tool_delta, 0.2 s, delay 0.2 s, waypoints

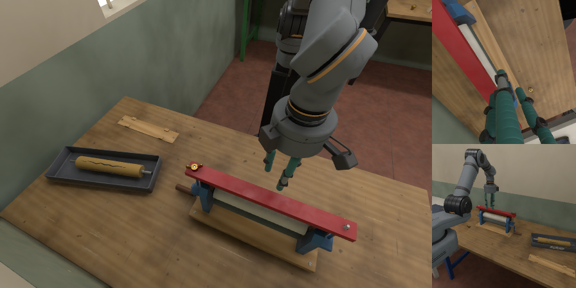R 142 433 237, 2 100 -1, 15 1 99, 46. Base. Camera 690, -2 80 60, 100 2 0

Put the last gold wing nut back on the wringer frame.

R422498522500499466500 B500499500
